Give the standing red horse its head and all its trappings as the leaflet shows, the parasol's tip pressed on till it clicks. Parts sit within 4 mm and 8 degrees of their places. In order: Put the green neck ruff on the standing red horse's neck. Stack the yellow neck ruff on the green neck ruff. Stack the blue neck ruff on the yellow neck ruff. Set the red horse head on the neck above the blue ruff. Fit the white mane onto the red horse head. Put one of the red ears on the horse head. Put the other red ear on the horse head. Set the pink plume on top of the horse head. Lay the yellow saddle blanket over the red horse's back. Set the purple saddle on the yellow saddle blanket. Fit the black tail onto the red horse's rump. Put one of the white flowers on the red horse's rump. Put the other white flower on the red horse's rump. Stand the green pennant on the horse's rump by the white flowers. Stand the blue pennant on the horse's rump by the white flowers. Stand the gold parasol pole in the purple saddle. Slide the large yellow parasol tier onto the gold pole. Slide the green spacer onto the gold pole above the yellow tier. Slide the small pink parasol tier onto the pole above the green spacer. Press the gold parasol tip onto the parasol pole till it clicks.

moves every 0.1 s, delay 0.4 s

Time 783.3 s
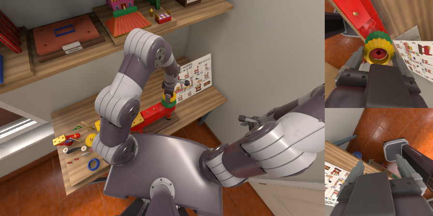C563 R609667294500600500479500402094e586545279 L510669357499600500526500597084e488556321

L499504499
L499505499
L499505500
L499505500
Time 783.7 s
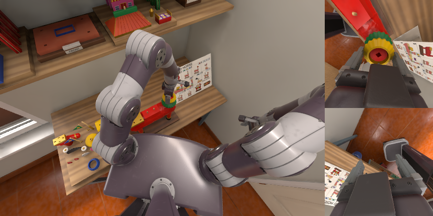C563 R609667294500600500479500402094e586545279 L510672357499600500526500597084e489558322

L499504500
L499504500
L499505500
L499505500
